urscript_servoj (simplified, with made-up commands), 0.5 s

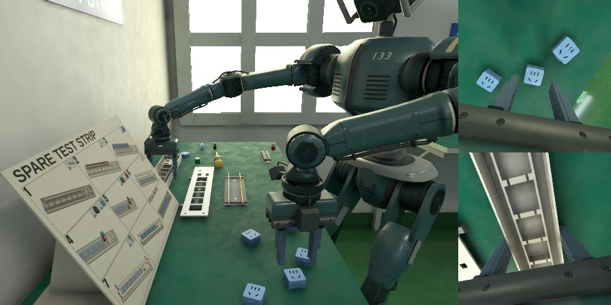R joints 79 43 -99 48 -85 72 -54, 572 -424 16, 0 0 -100, 86 -52 0, 72. L joints 90 36 -108 78 -86 72 -72, 540 221 59, 0 -1 -100, -92 39 0, 50. Torso joints 387. Base. Camera 884 560 402, -49 -82 -30, -86 51 0
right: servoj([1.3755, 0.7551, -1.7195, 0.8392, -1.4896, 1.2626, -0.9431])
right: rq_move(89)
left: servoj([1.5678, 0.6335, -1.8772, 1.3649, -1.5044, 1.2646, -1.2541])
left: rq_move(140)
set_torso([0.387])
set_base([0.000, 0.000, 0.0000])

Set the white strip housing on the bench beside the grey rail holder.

right: servoj([1.4308, 0.8007, -1.7180, 0.9254, -1.5022, 1.3106, -0.9022])
right: rq_move(113)
left: servoj([1.5677, 0.6338, -1.8773, 1.3658, -1.5049, 1.2640, -1.2535])
